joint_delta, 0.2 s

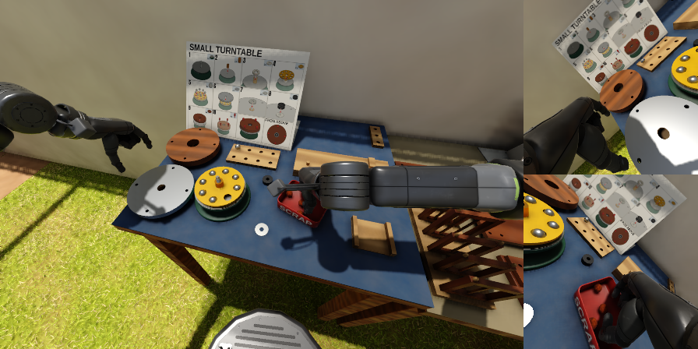R joints 97 36 -94 127 48 -84 88, 449 -67 31, 0 0 -100, 99 12 0, 17, tips 17 24 106, 17 70 108, 6 44 74, -10 41 64, -22 39 59. L joints 101 81 -84 105 88 -60 7, 502 397 103, 0 0 -100, -95 30 0, 56, tips 15 2 125, 15 -95 125, 7 -43 75, -10 -41 66, -21 -39 60. Torso joints 185. Base. Head 6 40. Camera 156 10 464, 65 7 -76, 10 -100 -1

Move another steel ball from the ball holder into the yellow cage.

R513480514469526508471501t500500501i500500500m500500500r500500502l500500500 L500500500500500500500501t500500500i500500501m500500500r500500500l500500500 B500500500
